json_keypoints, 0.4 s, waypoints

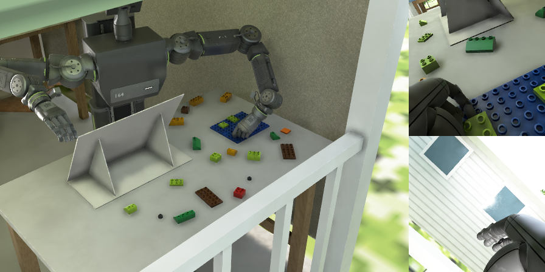R 470 -340 323, 48 13 -87, 84 22 50, 81, tips 13 -10 103, 18 89 104, 3 90 105, -11 90 102, -24 88 86. L 289 368 6, -38 -3 -92, -25 97 7, 19, tips 15 -17 91, 15 -59 90, 5 -38 53, -8 -36 47, -18 -35 43. Base. Camera 1668 -556 1077, -73 41 -55, 48 87 0
{"right": {"points": [412.5, -355.0, 426.9, 428.1, -350.6, 297.8, 512.5, -328.7, 348.0], "thumb": [12.5, -10.4, 103.3], "index": [17.7, 89.1, 104.2], "middle": [3.3, 89.7, 105.3], "ring": [-10.5, 90.0, 102.2], "little": [-23.7, 87.9, 85.7]}, "left": {"points": [335.2, 372.0, 117.2, 284.5, 386.6, 7.7, 294.1, 349.1, 5.1], "thumb": [14.8, -17.0, 90.8], "index": [15.2, -59.1, 89.7], "middle": [5.2, -37.6, 52.8], "ring": [-8.2, -36.5, 46.8], "little": [-18.4, -35.1, 43.0]}, "base": [0.0, 0.0, 0.000]}

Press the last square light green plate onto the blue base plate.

{"right": {"points": [412.4, -355.2, 427.0, 427.9, -350.7, 297.9, 512.3, -328.8, 348.0], "thumb": [12.5, -10.3, 103.3], "index": [17.8, 89.0, 104.3], "middle": [3.3, 89.6, 105.3], "ring": [-10.6, 89.9, 102.2], "little": [-23.7, 87.8, 85.8]}, "left": {"points": [334.2, 373.8, 134.4, 284.0, 388.3, 24.3, 294.4, 347.0, 22.4], "thumb": [13.8, -14.4, 90.8], "index": [14.7, -62.5, 90.2], "middle": [5.2, -37.1, 57.8], "ring": [-8.2, -34.9, 49.9], "little": [-18.0, -34.1, 46.1]}, "base": [-0.1, 0.0, 0.000]}
